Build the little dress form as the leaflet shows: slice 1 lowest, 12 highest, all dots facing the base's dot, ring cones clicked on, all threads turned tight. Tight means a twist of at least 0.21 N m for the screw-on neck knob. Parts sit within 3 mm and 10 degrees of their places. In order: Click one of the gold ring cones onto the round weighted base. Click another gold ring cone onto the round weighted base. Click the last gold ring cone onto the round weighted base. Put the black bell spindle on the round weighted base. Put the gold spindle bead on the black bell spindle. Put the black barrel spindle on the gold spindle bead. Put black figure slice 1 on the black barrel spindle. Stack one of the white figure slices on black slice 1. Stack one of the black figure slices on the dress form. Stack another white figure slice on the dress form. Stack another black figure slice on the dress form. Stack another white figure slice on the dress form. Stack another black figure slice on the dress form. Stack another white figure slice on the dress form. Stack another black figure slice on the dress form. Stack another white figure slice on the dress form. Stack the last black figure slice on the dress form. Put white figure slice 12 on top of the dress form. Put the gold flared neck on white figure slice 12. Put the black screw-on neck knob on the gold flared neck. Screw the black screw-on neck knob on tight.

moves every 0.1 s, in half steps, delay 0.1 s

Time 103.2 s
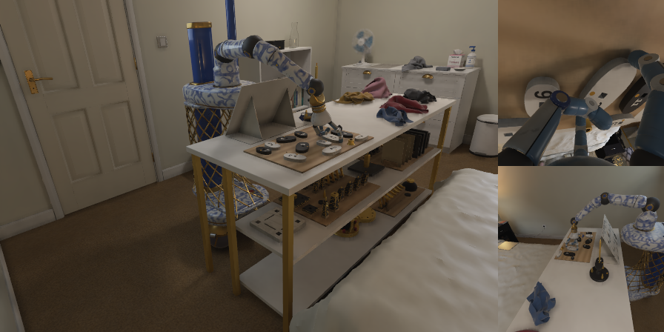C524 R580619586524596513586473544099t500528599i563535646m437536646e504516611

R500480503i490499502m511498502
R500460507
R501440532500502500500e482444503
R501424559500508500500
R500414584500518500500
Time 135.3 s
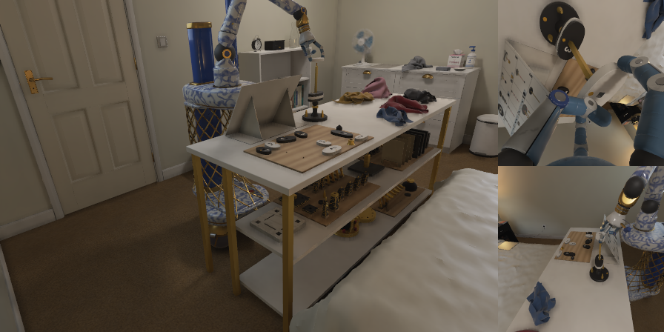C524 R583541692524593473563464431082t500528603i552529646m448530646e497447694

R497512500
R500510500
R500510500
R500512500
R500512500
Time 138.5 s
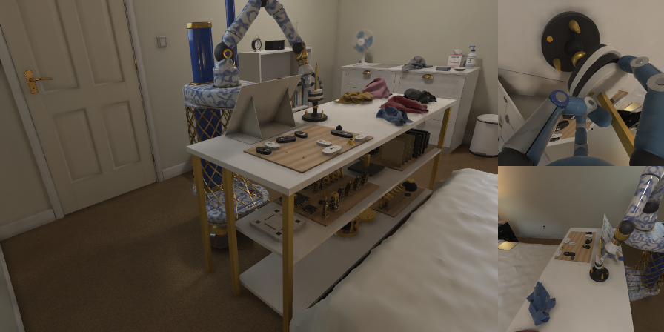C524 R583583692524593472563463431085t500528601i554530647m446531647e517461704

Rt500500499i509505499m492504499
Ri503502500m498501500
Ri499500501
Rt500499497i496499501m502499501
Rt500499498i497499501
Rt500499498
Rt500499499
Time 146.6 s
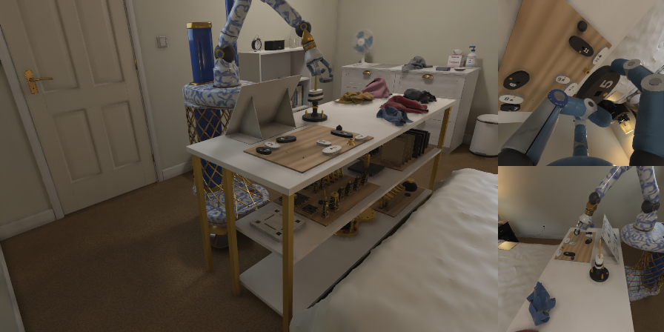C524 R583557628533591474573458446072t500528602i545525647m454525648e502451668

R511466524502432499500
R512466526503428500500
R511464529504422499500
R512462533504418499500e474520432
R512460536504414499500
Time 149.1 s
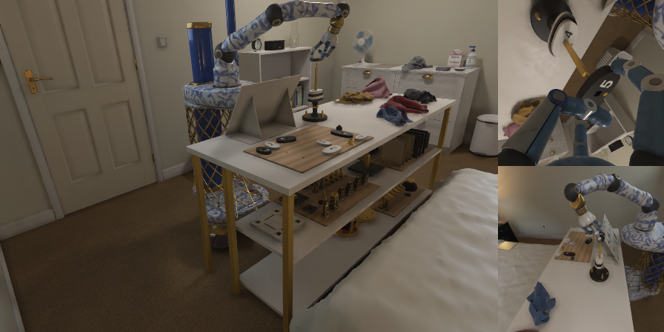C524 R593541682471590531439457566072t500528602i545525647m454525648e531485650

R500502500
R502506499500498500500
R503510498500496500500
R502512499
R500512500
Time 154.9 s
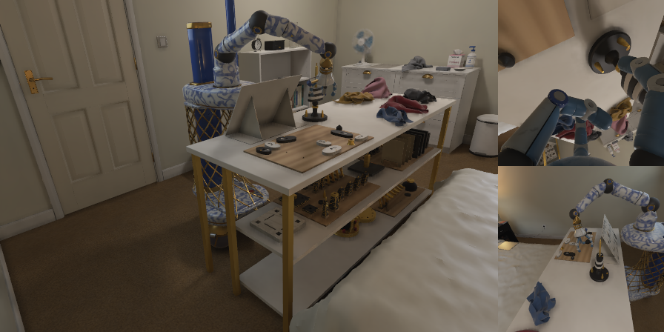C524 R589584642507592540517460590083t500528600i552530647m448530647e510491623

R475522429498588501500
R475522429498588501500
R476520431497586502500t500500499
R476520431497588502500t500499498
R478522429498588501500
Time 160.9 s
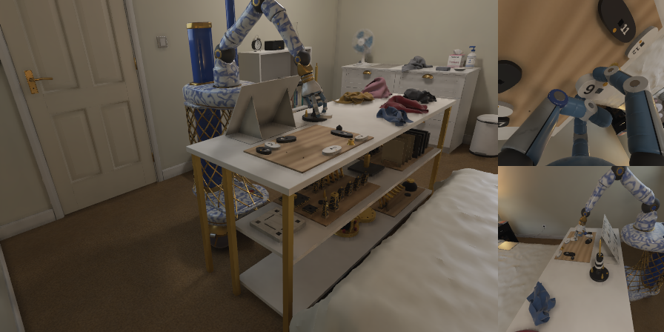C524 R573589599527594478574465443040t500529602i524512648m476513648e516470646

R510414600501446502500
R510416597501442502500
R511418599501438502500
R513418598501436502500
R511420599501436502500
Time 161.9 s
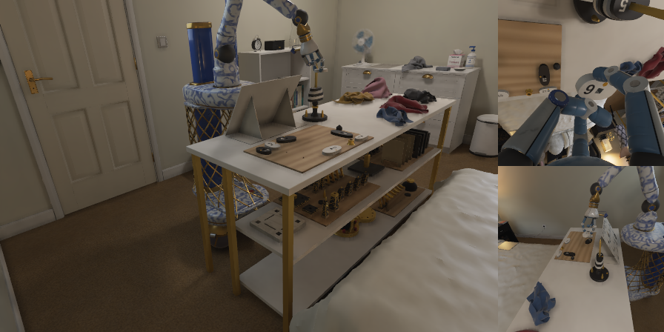C524 R580548653532594512587466536040t500529602i524512648m476513648e491449662

R516440612502452499500
R515456601502462499500
R512474586503470500500
R507500557503482500500
R503518530
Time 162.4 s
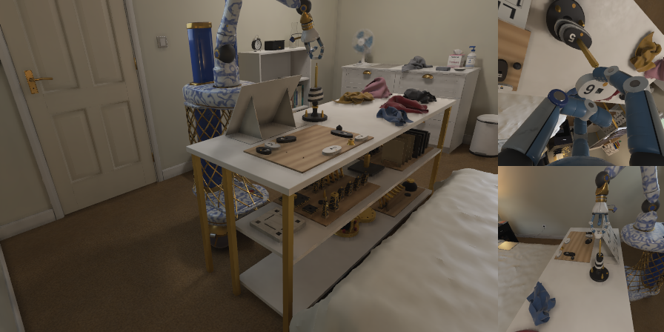C524 R583536678526594522569466563040t500529602i524512648m476513648e490447668

R500516513
hold
R500500500
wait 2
R499504498
R496508498503502500500
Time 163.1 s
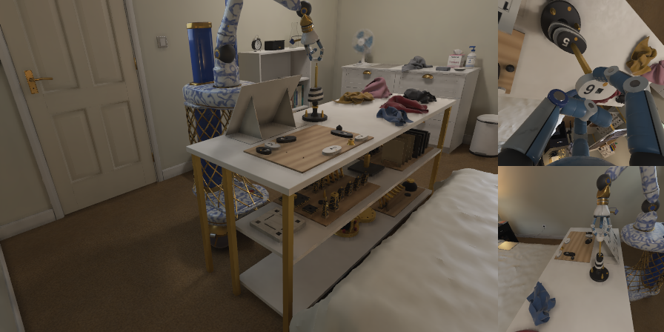C524 R583539681526594523568465564040t500529602i524512648m476513648e492448667

R497512500
R499512498
R500512500
R500510500
R500510500
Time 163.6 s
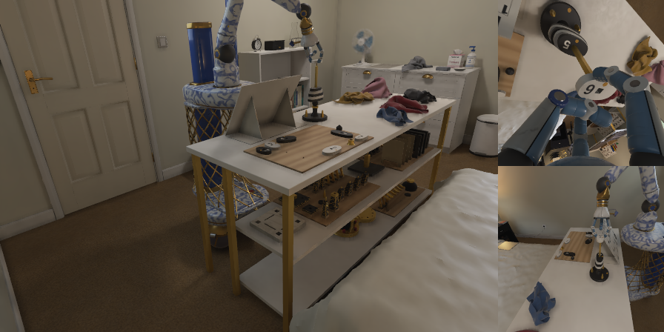C524 R583542680526594524569465563040t500529602i524512648m476513648e492448666

R500512500
R500512500
R500512500
R499512498
R499510498
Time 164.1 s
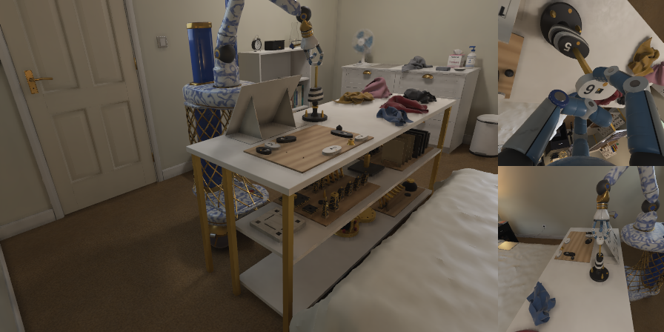C524 R583545680526594524569465563040t500529602i524512648m476513648e494449665

R500510500
R500510500
hold
R501496502
hold
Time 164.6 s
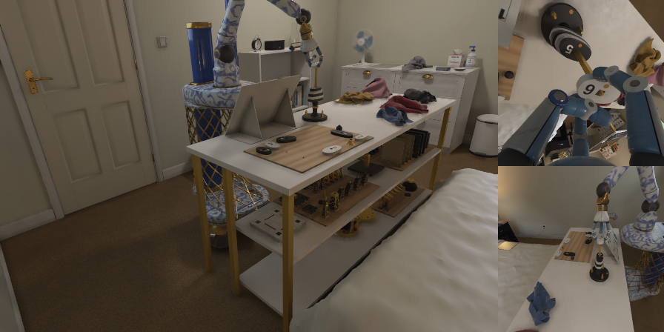C524 R582547680526593524569464563040t500529602i524512648m476513648e494449664

hold
hold
R500500500
hold
R500494500
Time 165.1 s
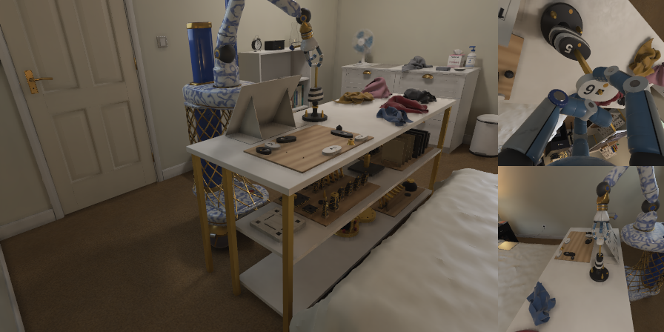C524 R582547680526594524569465563040t500529602i524512648m476512648e494449665

R500480500
R500468500
R500462500
R500470500
R500484500
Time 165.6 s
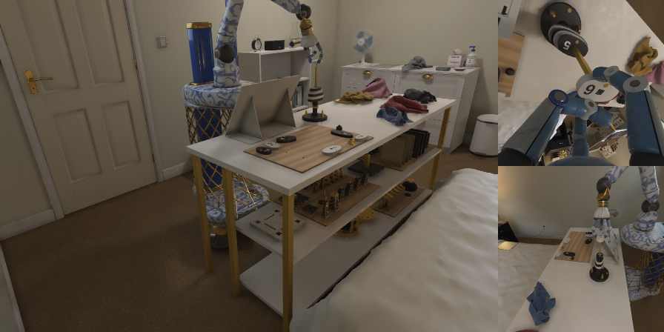C524 R583541680526594524569465563040t500529602i524512648m476512648e492448666

hold
hold
hold
R500502500498500501500
R499506498494500505500
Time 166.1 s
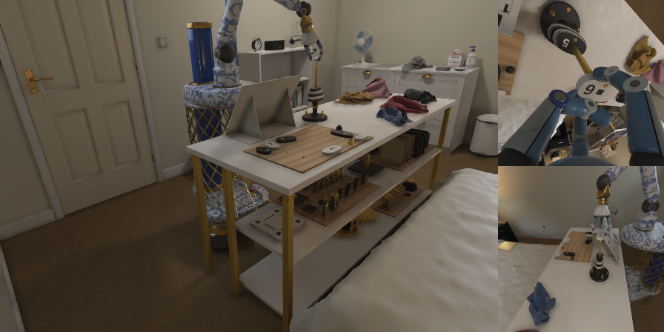C524 R583539680526594524569465563040t500529603i524512648m476512648e491448667

R499510498493500508500
R500510500
R500510500
R498512501
R498512501
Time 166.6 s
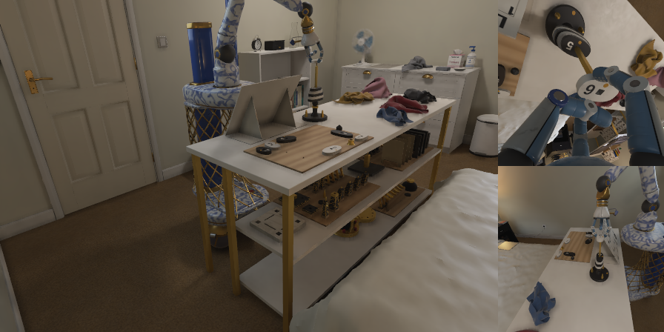C524 R582542680523595521570469564040t500529602i524512648m476512648e494448667

R500512500
R500510500
R500512500
R499512498
R499512498
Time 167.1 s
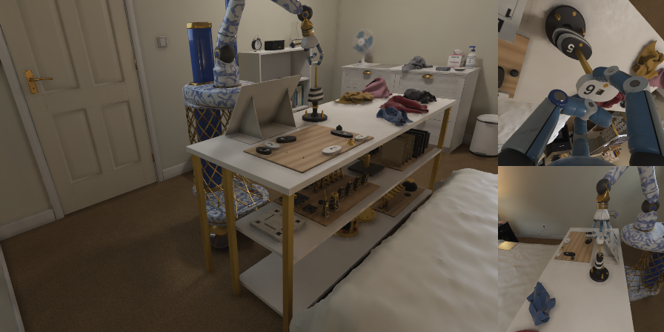C524 R582545680523595521570469564040t500529602i524512648m476512648e495449666

R499510498
R500510500
R500508500
hold
hold
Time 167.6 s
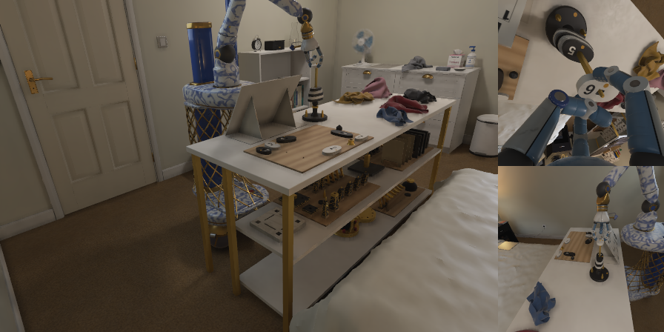C524 R582548680523595521570469564040t500529602i524512648m476513648e496450665

R500502500
R500514500
R500532500
R500558500
R500580500
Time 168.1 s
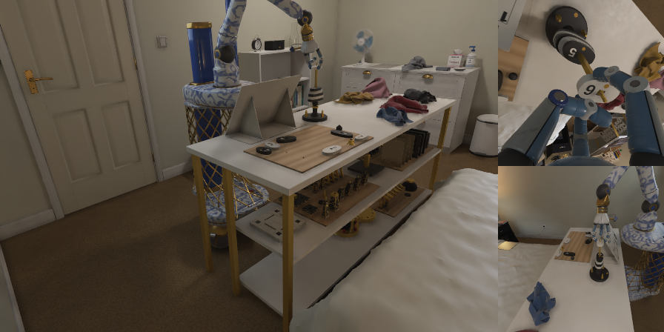C524 R582551680523595521570469564039t500529602i524512648m476512648e497450664

R503594500
R498594501t500497507m490501503
R502578503t500494513
R502552503t500493514m490502503
R498522501t500496502
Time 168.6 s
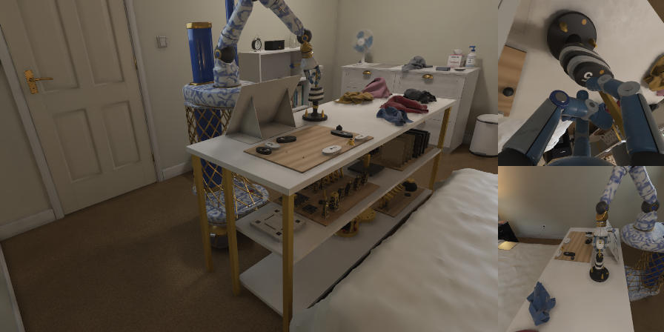C524 R582572680523595521570469564026t500528603i509511643m483511646e507458659

Rt500501496
Rt500503493
R500500500t500505490
R499494498t500506488
R495486496t500506487m499500500
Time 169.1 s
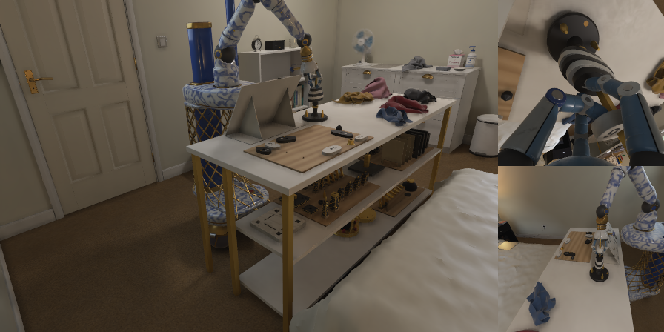C524 R582575680523595521570469564027t500526605i509511643m479513647e509459658

R495488496t500503491
Rt500500496
Rt500496503
Rt500494510
Rt500493517i503496503m495503500
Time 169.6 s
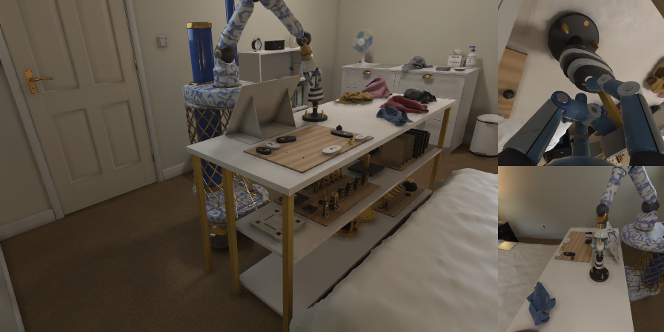C524 R581573680523595520570470564030t500530593i509511643m478513647e508458658

Rt500491521i512501503m492505500
Rt500489520m492505500
Rt500487520m491505500
Rt500486516i509505501m491505500
Rt500487512i509505501m491505500
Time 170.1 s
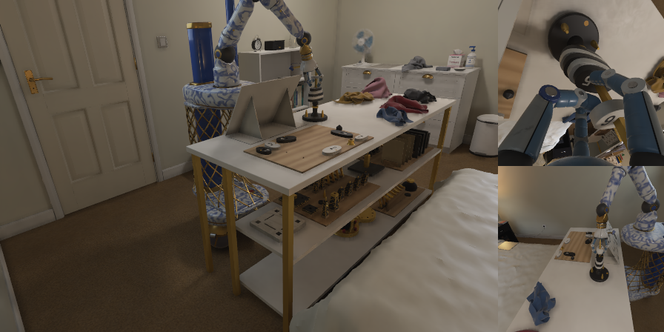C524 R581573680523595521570469564033t500516622i520511646m470518647e508458658

Rt500487509i509505501m492504500
Rt500488506i509505501
Rt500492502i509505500
Rt500492502i509505500
Rt500492501i509505499
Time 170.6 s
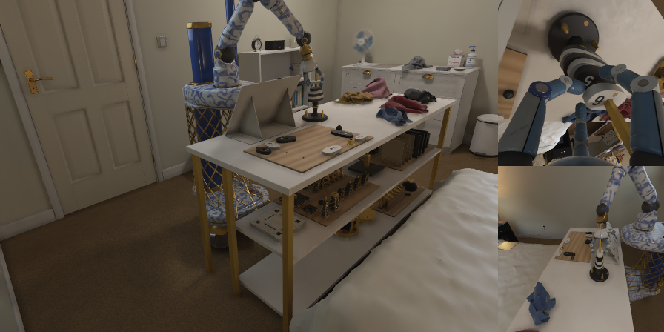C524 R581573680523595521570469564042t500496637i532518647m460523647e508458658

Rt500492501
Rt500491504
R500498500t500491507
R500484500t500491507
R501466502t500493505
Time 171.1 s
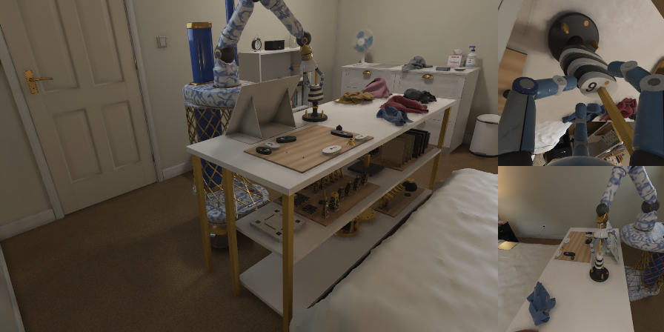C524 R581573680523595521570469564057t500484641i541523646m460523647e508458658

R502456483
R505456456
R498466420
R486478391502500499500
R474492375
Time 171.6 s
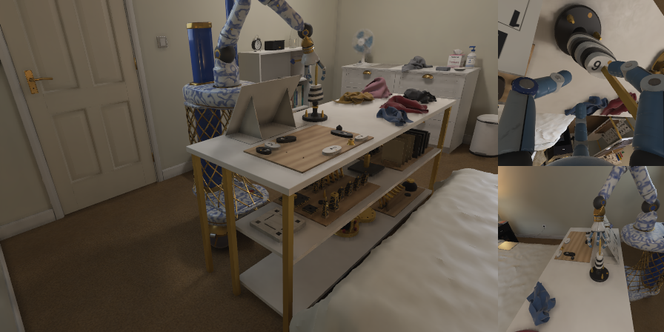C524 R582564671523595520570469564062t500477646i541523646m460523647e502455657

R468500369502500499500
R462508369502500499500
R458510369503500498500
R453512373503500498500
R449514374503500498500
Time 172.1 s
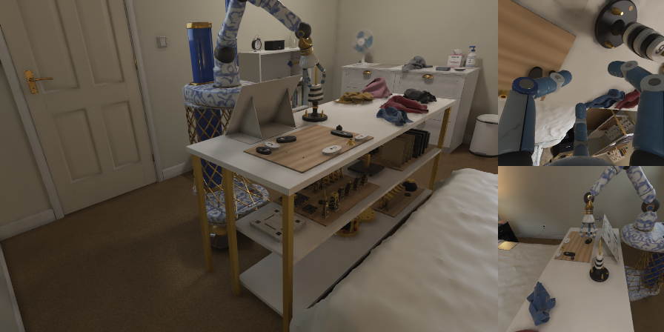C524 R574564638524594523569467564062t500477646i541523646m460523647e493459642

R441518377502500496500
R433522383502500496500
R426526388
R422530391503500498500
R418536396503500498500
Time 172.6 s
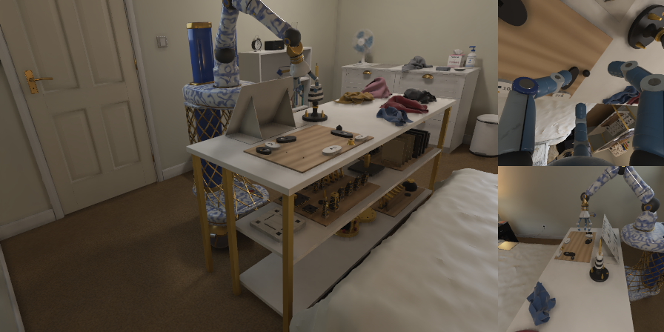C524 R558568607527593526568463563062t500477646i541523646m460523647e482467628

R414540402502500496500
R412544406
R411548407502500499500
R410554410502500499500
R411556414
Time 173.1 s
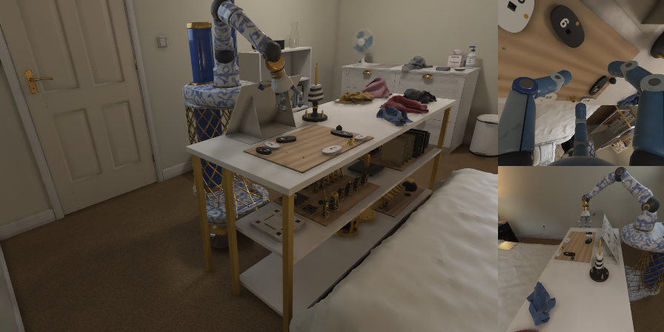C524 R536579581529591529567459562062t500477646i541523646m460523647e471480615

R409560418
R410562420500500500500
R415566429
R419568441
R439564461
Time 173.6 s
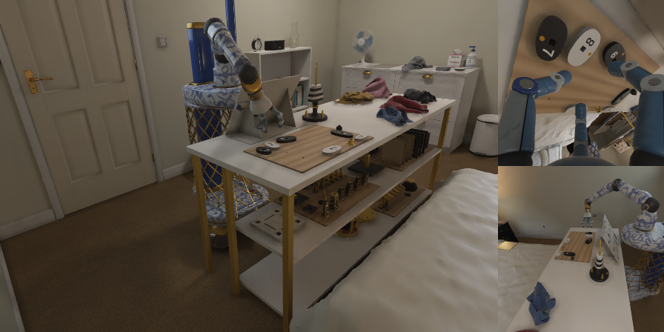C524 R513595560530590530566457562062t500477646i541523646m460523647e463500606

R463552480
R485532494
R494514499
hold
hold
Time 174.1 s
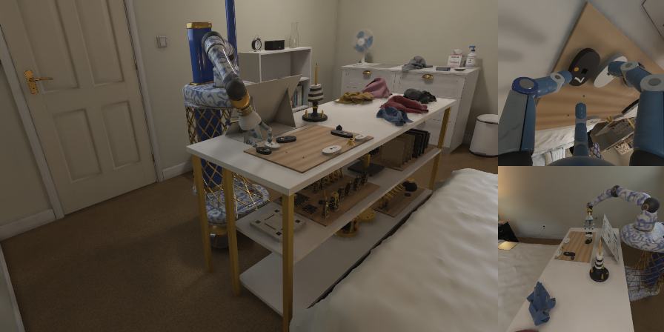C524 R504606555530591530566458562062t500477646i541523646m460523647e460510603

hold
hold
Rt500507502i511506500m489507500
Rt500516495
Rt500522488i509506500
Rt500522487
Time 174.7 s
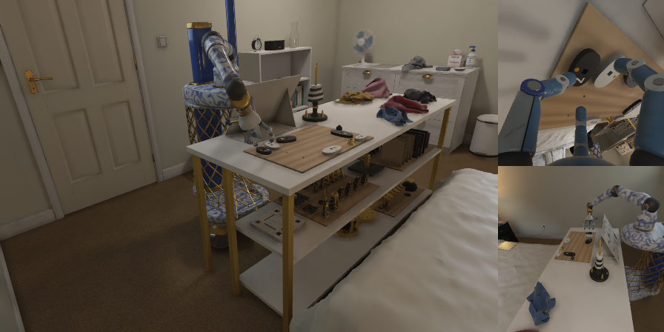C524 R504606555530591530566458562068t500488645i549528647m451528647e460510603

Rt500520484
Rt500517485
Rt500515485
Rt500512487
Rt500511489
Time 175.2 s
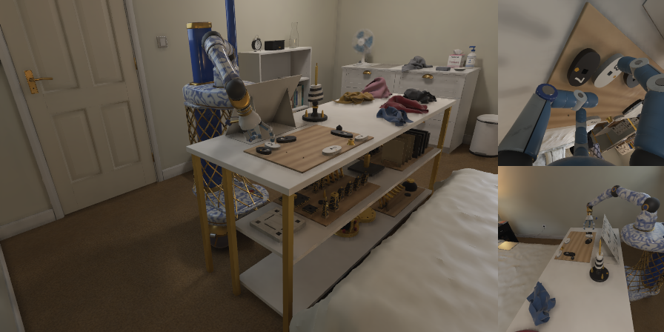C524 R504606555530591530566458562074t500517621i551530647m449530647e460510603

Rt500509485
Rt500505491
hold
R500502500t500500498
R500514500t500499498
